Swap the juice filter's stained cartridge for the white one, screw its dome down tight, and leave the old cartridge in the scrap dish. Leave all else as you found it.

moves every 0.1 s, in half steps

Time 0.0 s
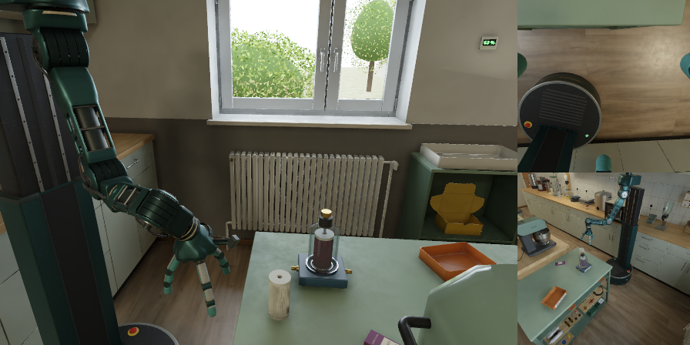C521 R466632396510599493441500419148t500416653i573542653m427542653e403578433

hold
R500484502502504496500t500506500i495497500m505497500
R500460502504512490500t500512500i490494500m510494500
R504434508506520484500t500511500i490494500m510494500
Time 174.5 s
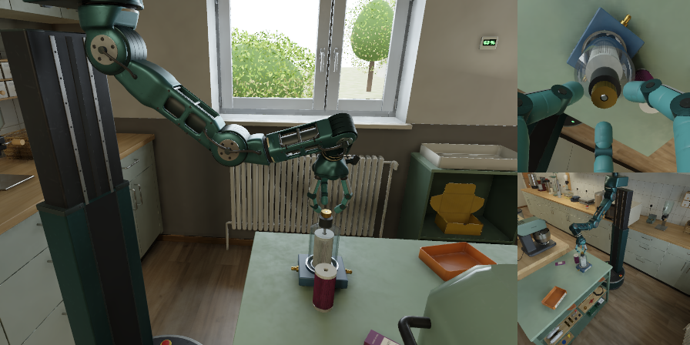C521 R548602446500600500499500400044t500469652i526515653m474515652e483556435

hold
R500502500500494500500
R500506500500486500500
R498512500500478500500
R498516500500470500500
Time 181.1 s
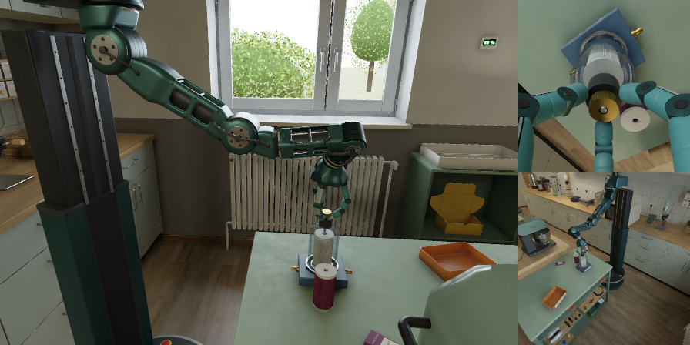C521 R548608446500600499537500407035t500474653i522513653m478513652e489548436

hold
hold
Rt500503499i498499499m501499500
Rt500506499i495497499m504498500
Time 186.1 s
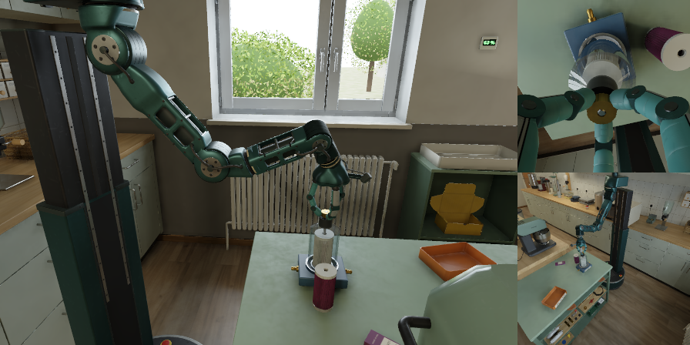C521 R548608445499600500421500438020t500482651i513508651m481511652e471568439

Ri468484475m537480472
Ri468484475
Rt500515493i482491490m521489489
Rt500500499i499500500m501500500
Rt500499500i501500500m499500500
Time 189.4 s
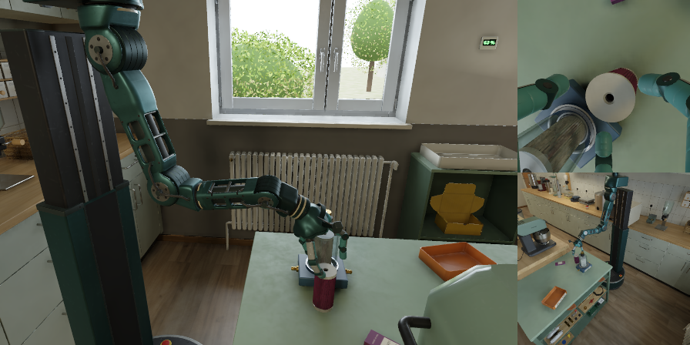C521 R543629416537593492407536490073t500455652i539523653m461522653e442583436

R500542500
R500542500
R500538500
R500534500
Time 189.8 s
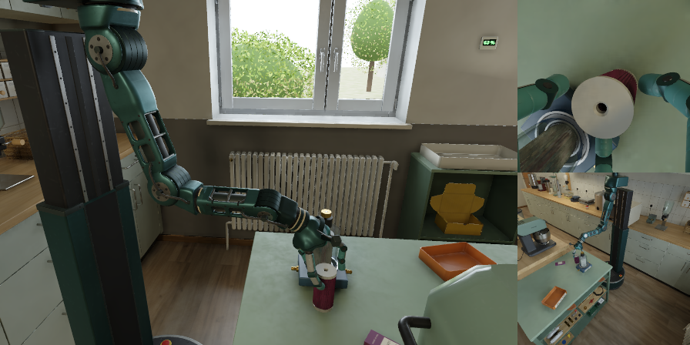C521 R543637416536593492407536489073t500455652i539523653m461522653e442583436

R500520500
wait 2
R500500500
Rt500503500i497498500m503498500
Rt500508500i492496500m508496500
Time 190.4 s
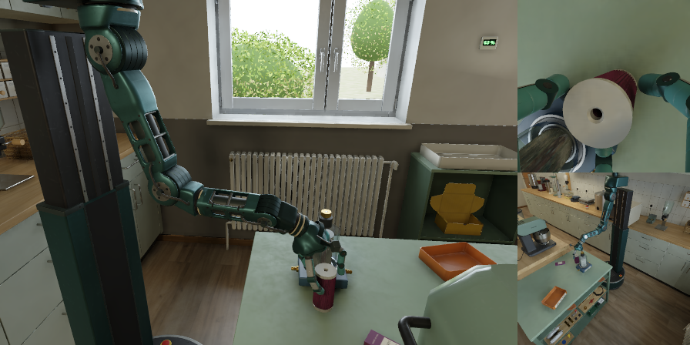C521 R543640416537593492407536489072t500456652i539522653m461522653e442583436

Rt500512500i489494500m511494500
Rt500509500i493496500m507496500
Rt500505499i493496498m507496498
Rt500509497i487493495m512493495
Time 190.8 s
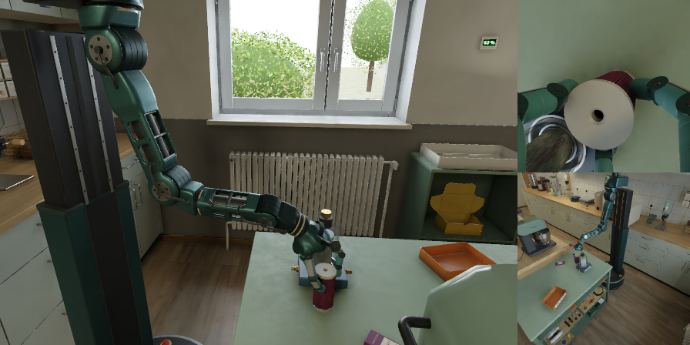C521 R543640416537593492407536489054t500465653i531518653m470517653e442583436

Rt500515494i480488491m519489491
Rt500515495i480488492m519489492
R500496500
R498480500498498500500t500513496
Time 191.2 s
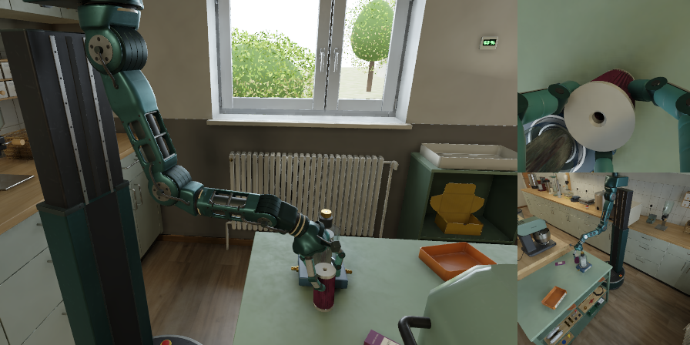C521 R543640416537593492407536489050t500467651i529517652m472516652e442583436

R492462504
R470444513500496500500
R447434526500494500500
R425434534500494500500
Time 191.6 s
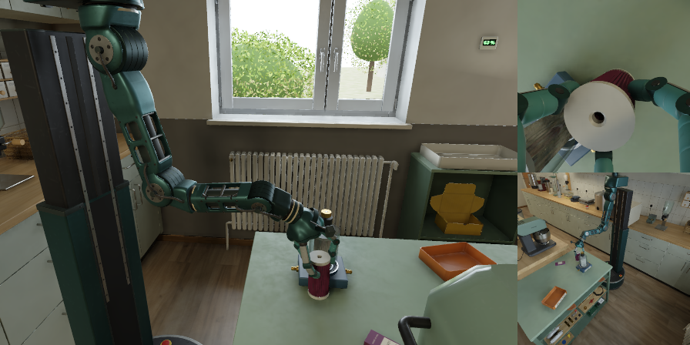C521 R537629418537593492408536487050t500467651i529517652m472516652e436585438

R413440539500494500500
R407448541500494502500
R409452541500494502500
R425462534
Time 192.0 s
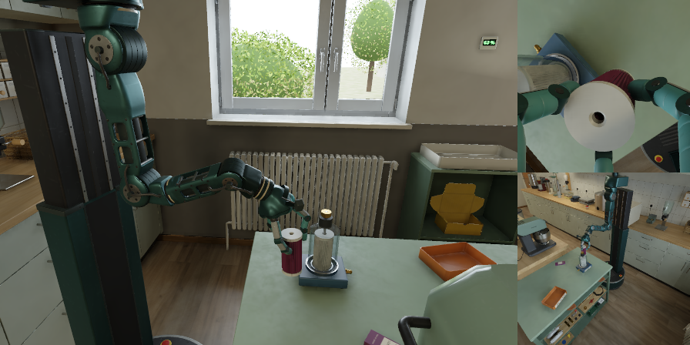C521 R519618427537593494408536483050t500467651i529517652m472516652e419587442

R445472526500496500500
R470486513
R490496504
R500500500
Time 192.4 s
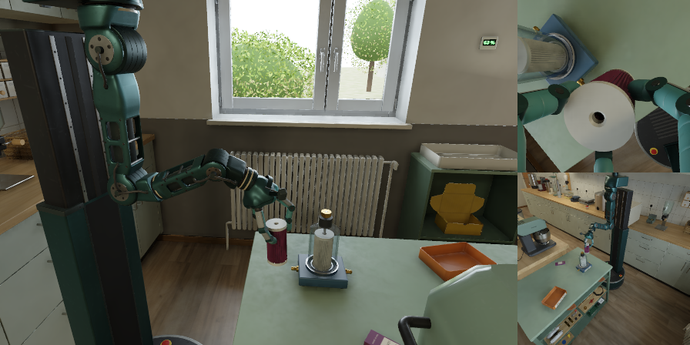C521 R511614430538592494409536481050t500467651i529517652m472516652e412587444

hold
hold
B500500502
B500500507
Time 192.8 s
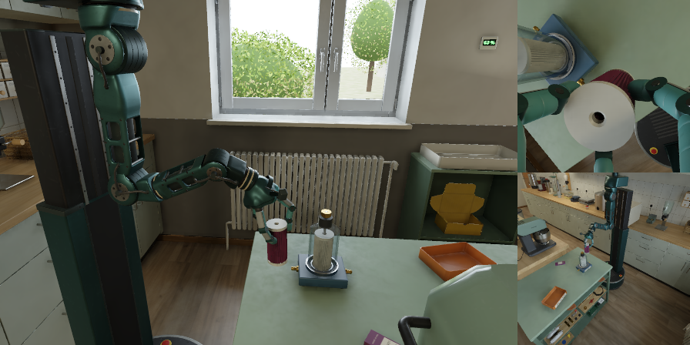C521 R512614430537593494409536481050t500467651i529517652m472516652e412587444

B500500513
B500500518
B500500523
R500500502 B500500528
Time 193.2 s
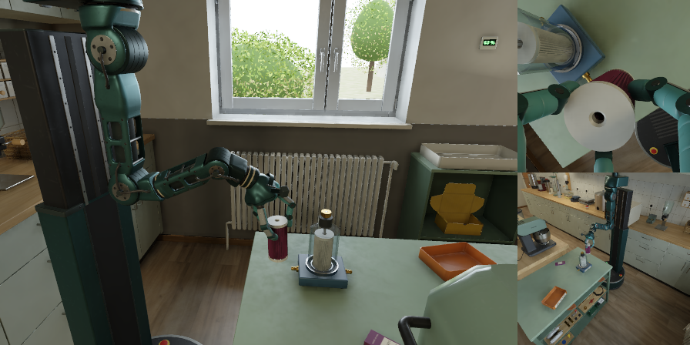C521 R513614435538593496410536477050t500467651i529517652m472516652e413587444

B500500533
B500500538
B500500543
B500500547
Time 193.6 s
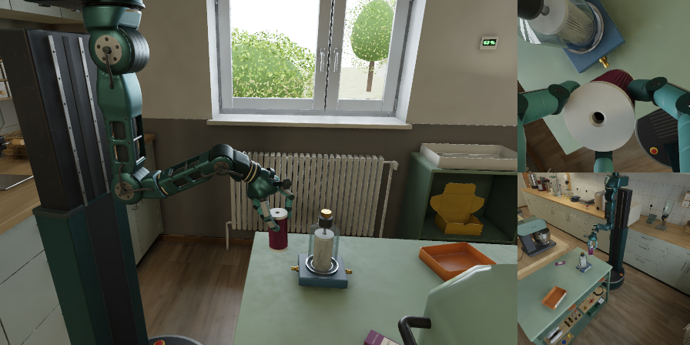C521 R513614446538593499412536469050t500467651i529517652m472516652e413587446

Ri480489492m519491493 B500500551
Rm519491493 B500500555
R500498502m519491493 B500500560
Rm519491493 B500500564
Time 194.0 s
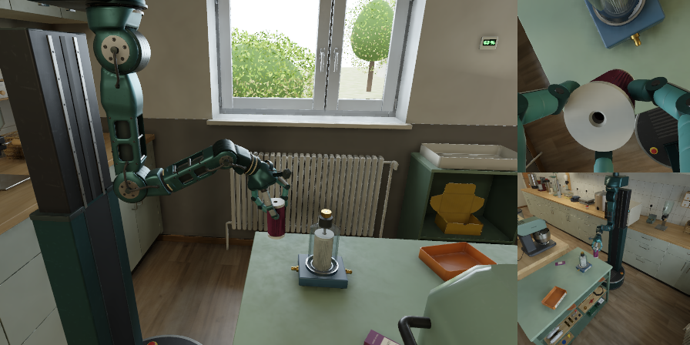C521 R512614466537593506419536454050t500467651i529517652m472516652e414587448

Rm519491493 B500500567
Rm519491493 B500500570
Rm519491493 B500500574
Rm519491493 B500500577
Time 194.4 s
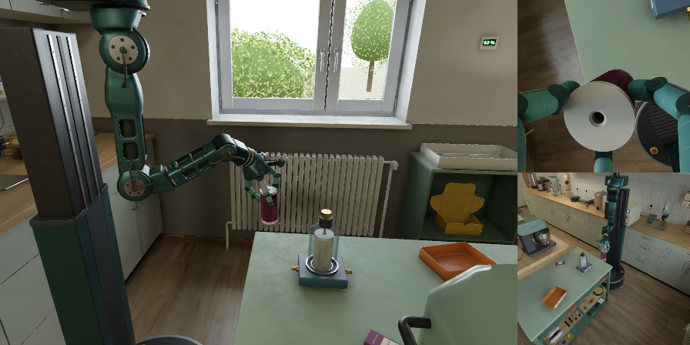C521 R508614485536593512428536441050t500467651i529517652m472516652e414587451

Rm519491493 B500500580
Rm519491493 B500500582
Rm519491493 B500500584
Rm519491493 B500500586
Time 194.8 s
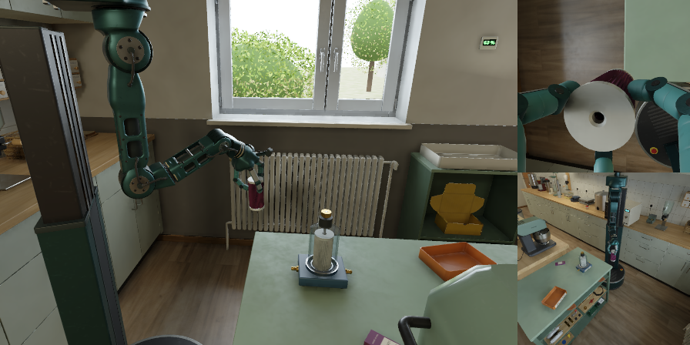C521 R497614509532593520443536426050t500467651i529517652m472516652e413587455

Rm519491493 B500500588
Rm519491493 B500500589
Rm519491493 B500500590
Rm519491493 B500500591
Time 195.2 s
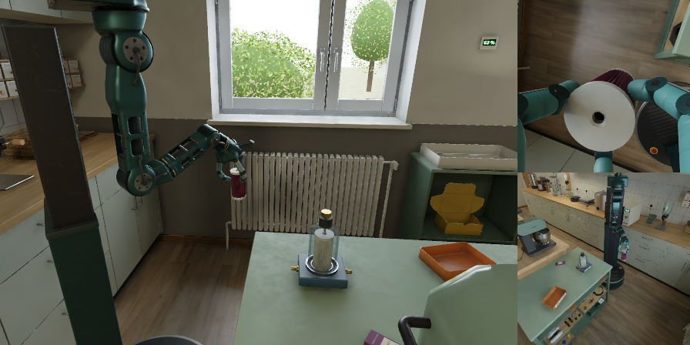C521 R477614534525593528467536413050t500467651i529517652m472516652e412587458

Rm519491493 B500500592
Rm519491493 B500500592
Rm519491493 B500500592
Rm519491493 B500500592
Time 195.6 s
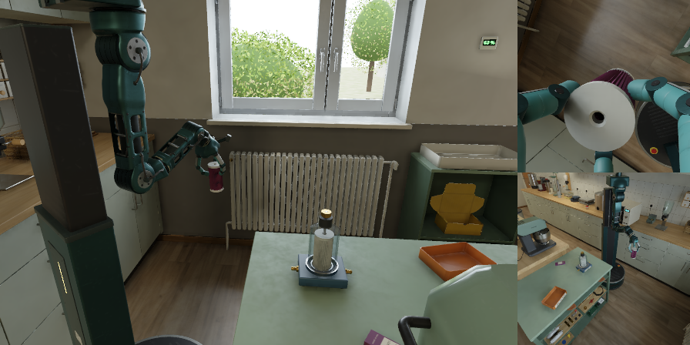C521 R452614552517593534491536407050t500467651i529517652m472516652e409587461

Rm519491493 B500500591
Rm520491493 B500500590
Rm520491493 B500500587
Rm520492493 B500500586
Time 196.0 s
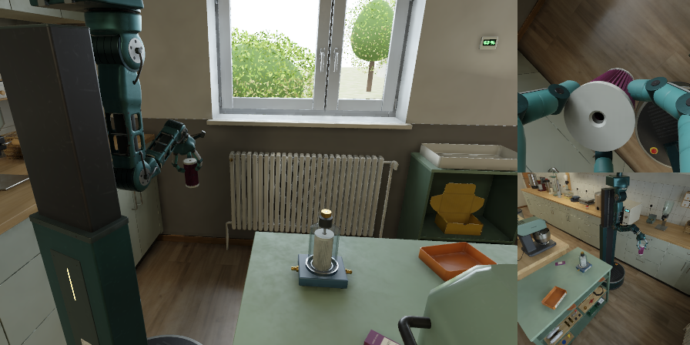C521 R424614562507593537515536408050t500467651i529517652m472516652e406587463

Rm520492492 B500500584
Rm520492492 B500500583
Rm520492492 B500500580
Rm520492492 B500500577
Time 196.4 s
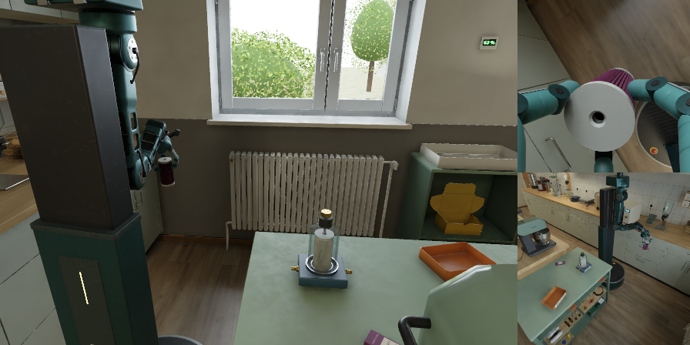C521 R397614565499593538536536414050t500467651i529517652m472516652e403587465

Rm520492492 B500500573
Rm520492492 B500500570
Rm520492492 B500500567
Rm520492492 B500500563
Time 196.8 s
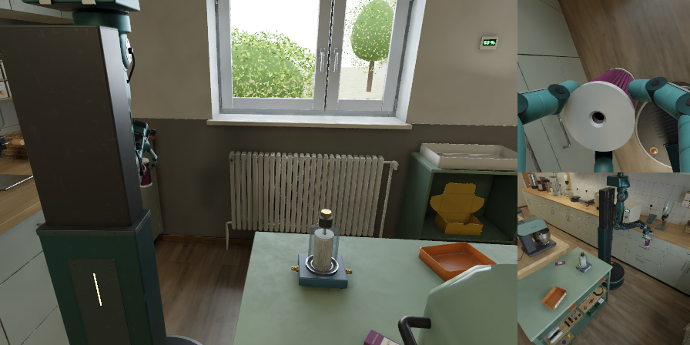C521 R374614562491593537553536423050t500467651i529517652m472516652e400587465

Rm520492492 B500500559
Rm520492492 B500500556
Rm520492492 B500500551
Rm520492492 B500500546
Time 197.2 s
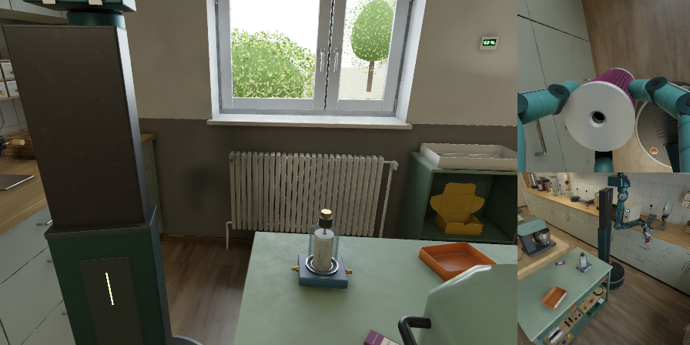C521 R358614557486593535564536432050t500467651i529517652m472516652e397587465

R502500501m520492492 B500500542
Rm520492492 B500500538
Rm520492492 B500500532
Rm520492492 B500500527
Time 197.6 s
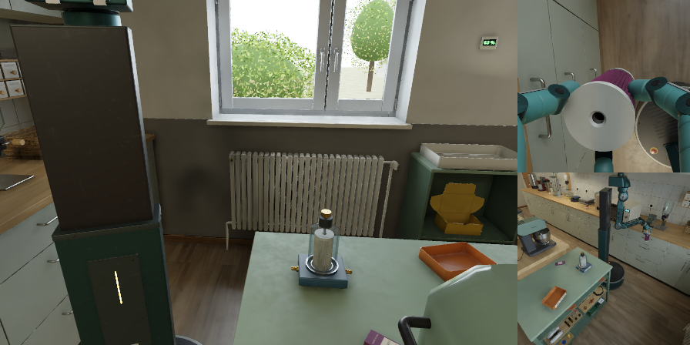C521 R345614551481593533572536440050t500467651i529517652m472516652e396587465

Rm520492492 B500500522
Rm520492492 B500500517
R503498500m520492492 B500500512
Rm520492492 B500500506
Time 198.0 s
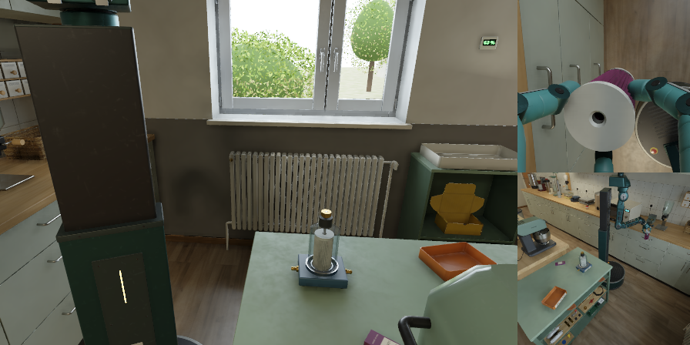C521 R340614548480593532575536444050t500467651i529517652m472516652e395587465

Rm520492492
R500500500m520492492 B503500496
Rm520492492 B507500491
Rm520493492 B512500485
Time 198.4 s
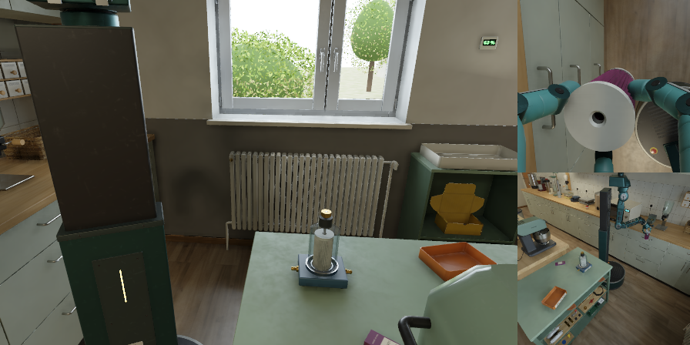C521 R340614549480593532574536444050t500467651i529517652m472516652e395587466

Rm520493492 B516500480
Rm520493492 B520499476
Rm520493492 B524499471
R502500501m520493492 B527499467
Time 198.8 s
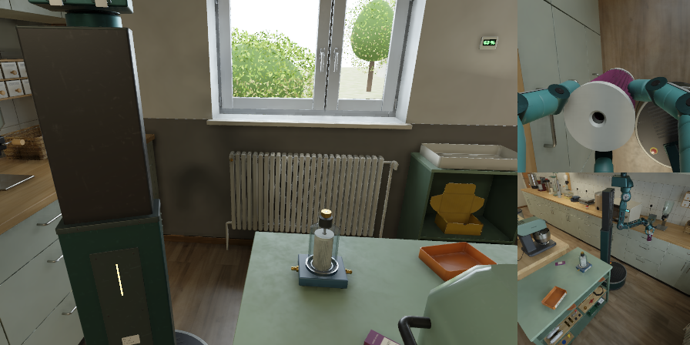C521 R344614561482593533571536439050t500467651i529517652m472516652e393587473

Rm520493492 B531499463
Rm520493492 B535499458
R501500503m520493492 B539498453
Rm520493492 B543498448
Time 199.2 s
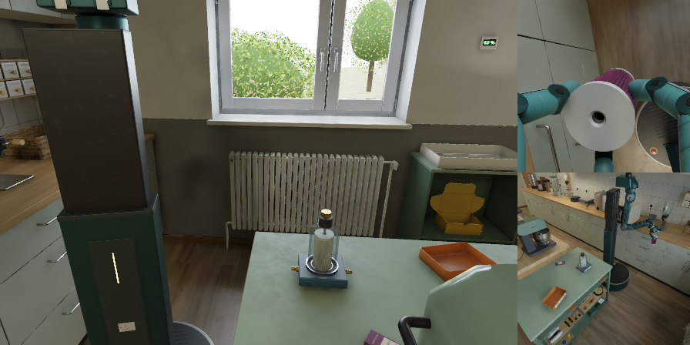C521 R354614580486593535563536431050t500467651i529517652m472516652e392587487

Rm520493492 B546498445
Rm520493492 B549497442
R502500501m520493492 B552497436
Rm520493492 B555496434
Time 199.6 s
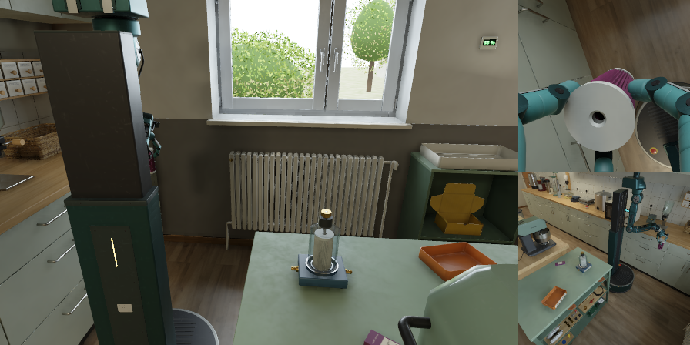C521 R372614605492593537550536421050t500467651i529517652m472516652e394587508

Rm520493492 B558496431
Rm520493492 B560496428
Rm520493492 B563496426
Rm521493492 B565495422
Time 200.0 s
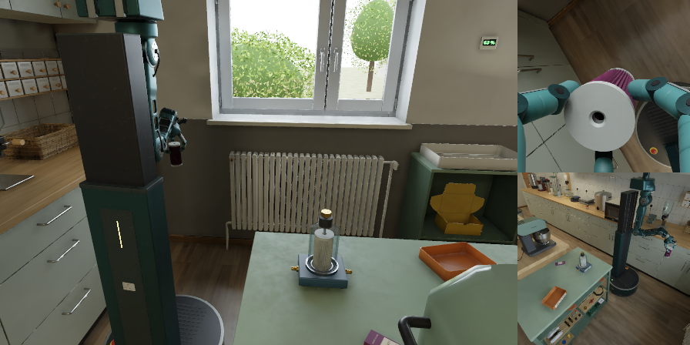C521 R398614632500593538533536413050t500467651i529517652m472516652e400587531

Rm521493492 B567495419
R504500500m521493492 B569494417
Rm521493492 B571494416
Rm521493492 B572494415
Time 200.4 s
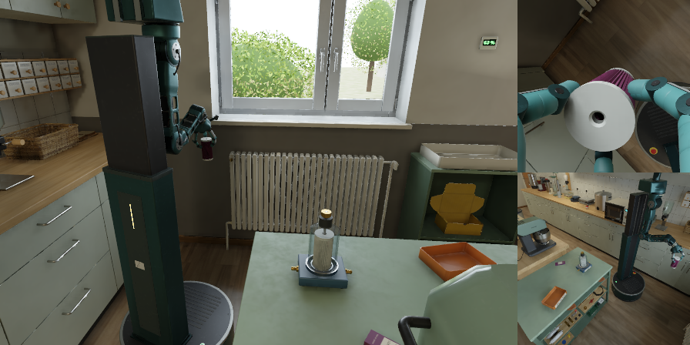C521 R436614654509593537511536407050t500467651i529517652m472516652e413587557

Rm521493492 B572494414
R502498498500502500500m521493492 B574493411
Rm521493492 B575493410
Rm521494492 B575493412
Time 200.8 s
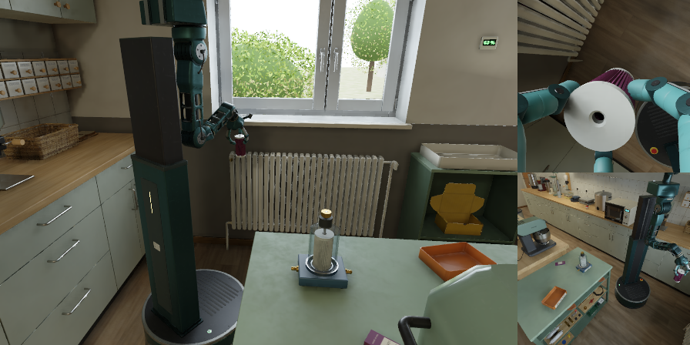C521 R481614668518593533486536408049t500467651i529517652m472516652e434587580

Ri480489491m521494492 B575493411
Ri480489491m521494492 B575493411
Ri480489491m521494492 B575493411
Ri480489492m521494492 B575493411
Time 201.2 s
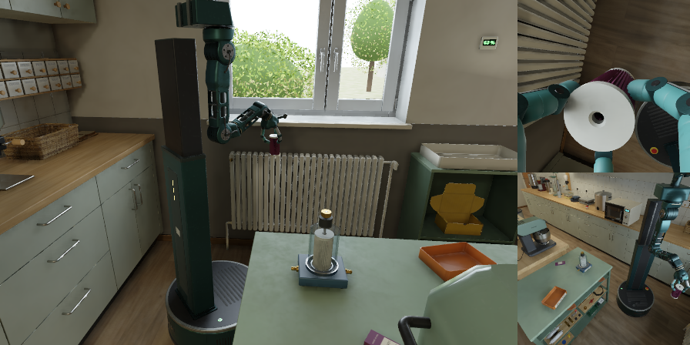C521 R522614670525593528465535413049t500467651i529517652m472516652e460587597

Ri480489492m521494492 B574493413
Ri480489492m521494492 B573493414
Rm521494492 B571494416
Ri480489492m521494492 B570494418
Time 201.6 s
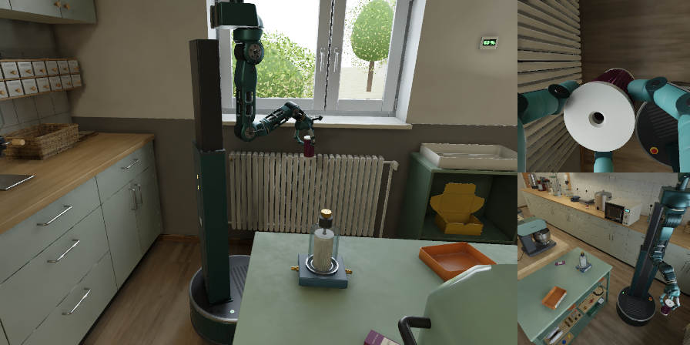C521 R569614661532593520444535425049t500467651i529517652m472516652e489587606

Ri480489492m521494492 B569494420
Ri480489492m521494492 B567494422
Ri480489492m521494492 B566495425
Ri480489492m521494492 B563495428
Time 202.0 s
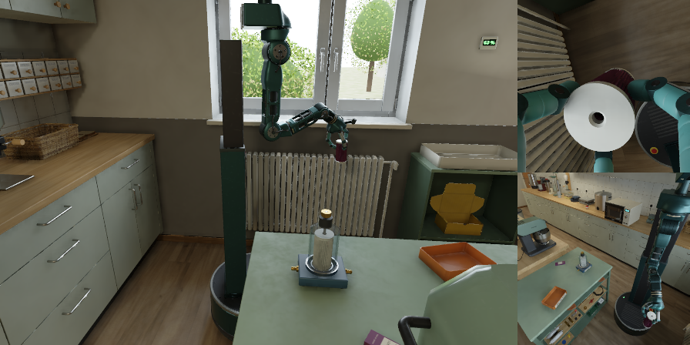C521 R608614642536593512427535441049t500467651i529517652m472516652e517587608

Ri480489492m521494492 B561495431
Ri480489492m521494492 B558496434
Ri480489492m521494492 B556496439
Ri479489491m521494492 B552497441
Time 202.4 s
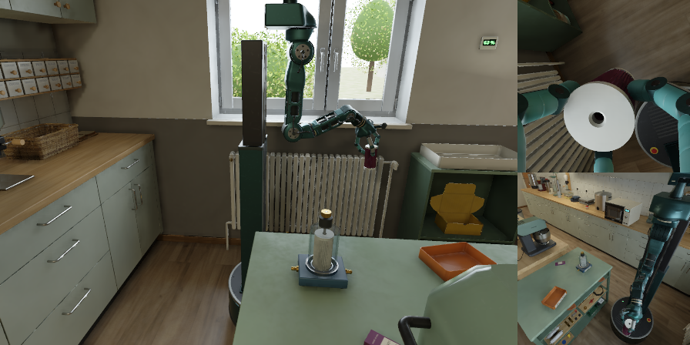C521 R642614614537593503416535460049t500467651i529517652m472516652e542587604

Rm521494492 B549497445
Ri479489492m521494492 B546498449
R498498502i479489492m521494492 B543498453
Rm521494492 B540498456
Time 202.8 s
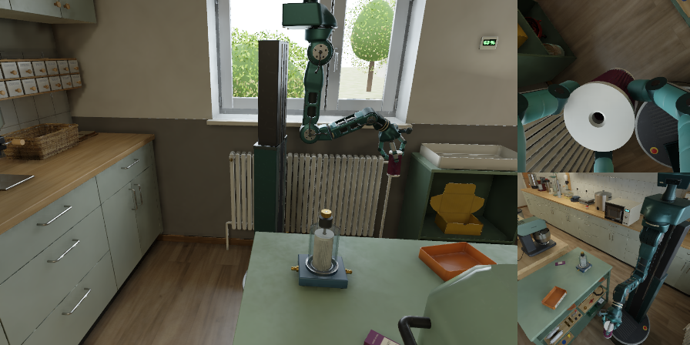C521 R661614591537593497410535474049t500467651i529517652m472516652e560587597

Ri479489491m521494492 B536499460
Ri479489491m521494492 B532499466
R498498500500498500500i479489491m521494492 B528499470
Ri479489491m521494492 B525499474
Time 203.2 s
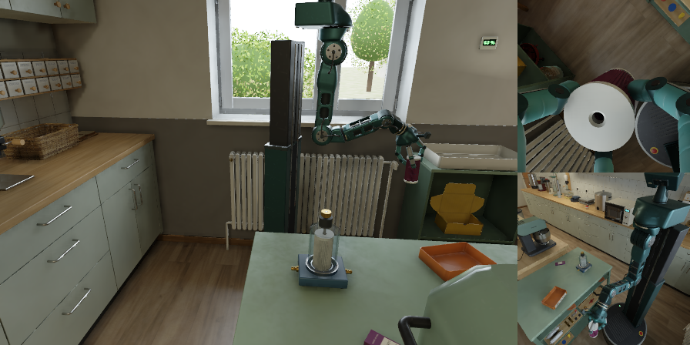C521 R671614574537593493408535484049t500467651i529517652m472516652e573587590

Ri479489491m521494492 B521500479
R498500502i479489491m521494492 B517500483
Rm521494492 B513500486
Rm521494492 B509500489
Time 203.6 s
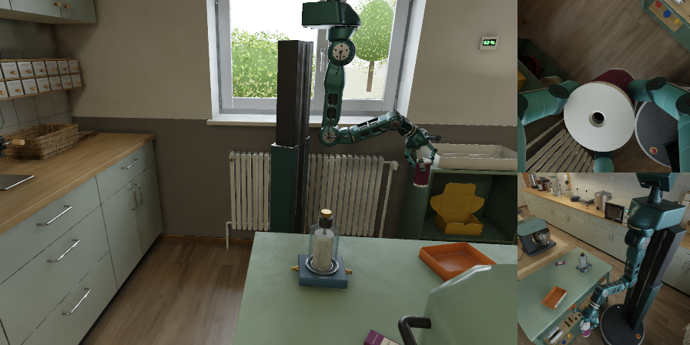C521 R677614563536593491407535490049t500467651i529517652m472516652e579587586

Rm521494492 B504500494
Rt500512496m521494492 B501500493
Rm521494492 B500500484
Rm521494492 B500500469
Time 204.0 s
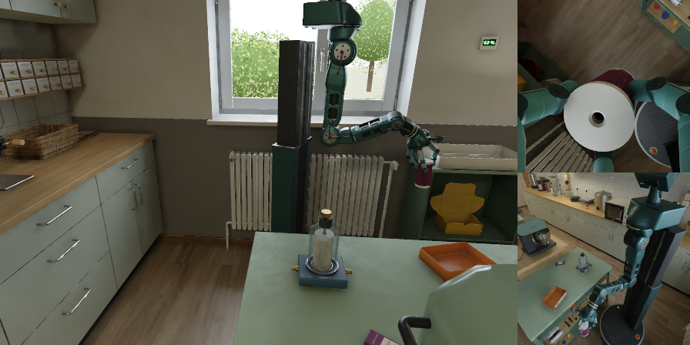C521 R677614561536593490407535491049t500467651i529517652m472516652e580587586

Rm521494492 B500500454
Rm521494492 B500500442
R499500496m521494492 B500500433
Rm521494492 B499500427
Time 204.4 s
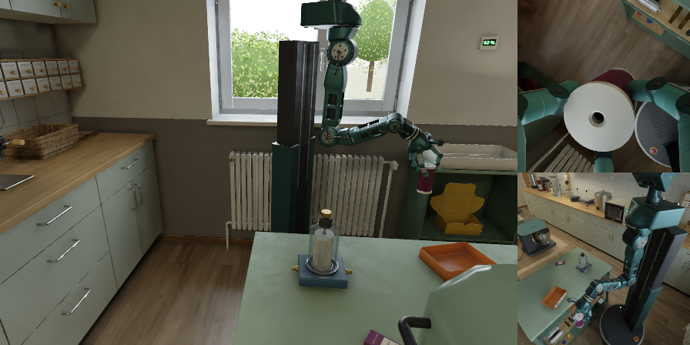C521 R671614544534593485407535506049t500467651i529517652m472516652e579587584

Rm521494492 B499500423
Rm521494492 B500500423
Rm521494492 B500500426
Rm521494492 B500500433
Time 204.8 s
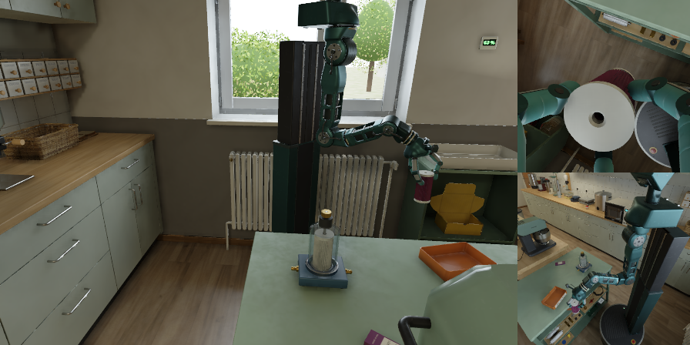C521 R657614523530593478410535526049t500467651i529517652m472516652e576587581

Rm521494492 B499500443
Rm521494492 B499500455
Rm521494492 B499500469
R501498502m521494492 B500500484
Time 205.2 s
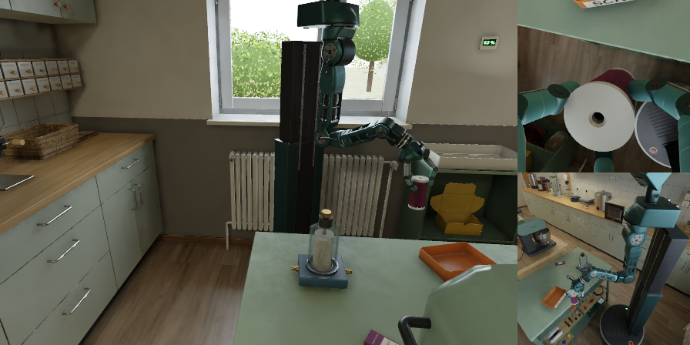C521 R647614512527593474414535537049t500467651i529517652m472516652e575587580

R502498503m521494492
Rm521494492
Ri479488491m521494492
R500500500m521494492
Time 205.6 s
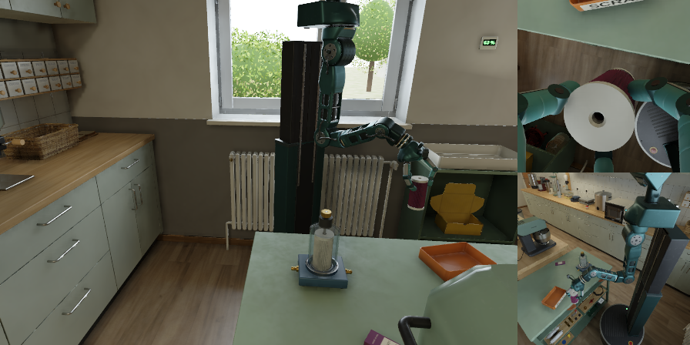C521 R646614511527593474415535539049t500467651i529517652m472516652e574587580

Rm521494492
Rm521494492
Rm521494492
Rm521494492
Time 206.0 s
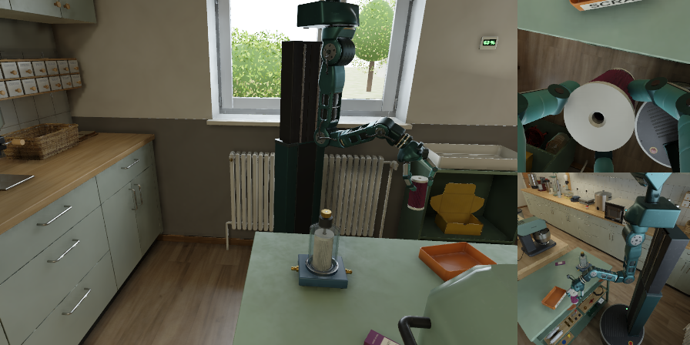C521 R646614511527593474415535539049t500467651i529517652m472516652e574587580

Rm521494492
Rm521494492
R499500493m521494492
R504502469500504500500m521494492
R507506441500508500500m521495492
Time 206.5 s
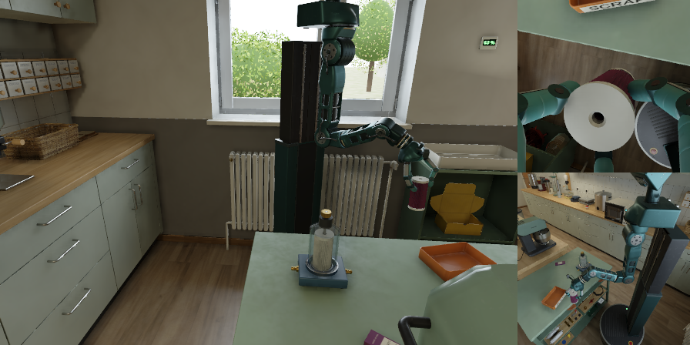C521 R647614508526593473415535539049t500467651i529517652m472516652e576587579

R512510412500510500500m521495492
R513512396500512500500m521495492
R513510391500512500500m521495492
R513510391500512500500m521495492
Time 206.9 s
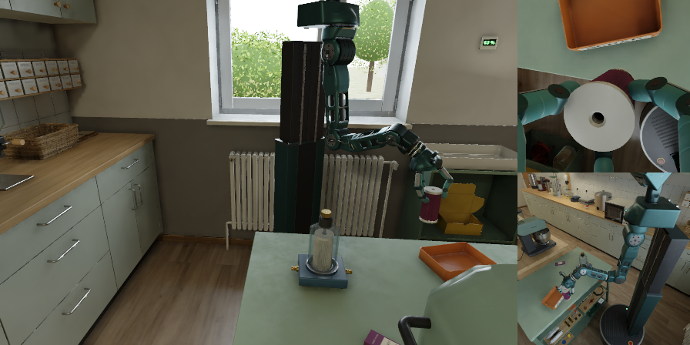C521 R649617489524593472419535546049t500467651i529517652m472516652e585586566

R512512389499512498500m521495492
R512514392499512498500m521495492
R512520395497512500500m521495492
R512528405497512500500m521495492
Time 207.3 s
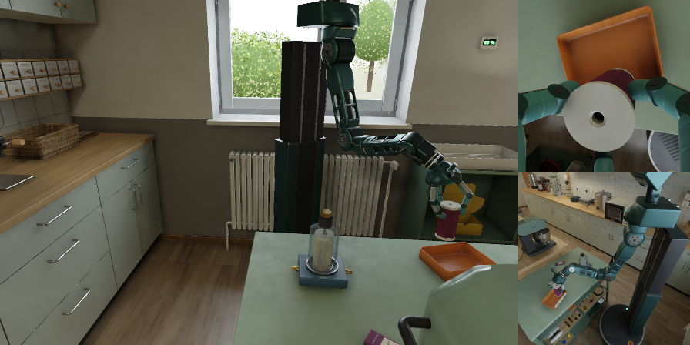C521 R652620466522593470423535553049t500467651i529517652m472516652e593581550

R509536430500514500500m521495492
R505534458500512500500m521495492
R502520483m521495492
R500506497497502500500m521495492
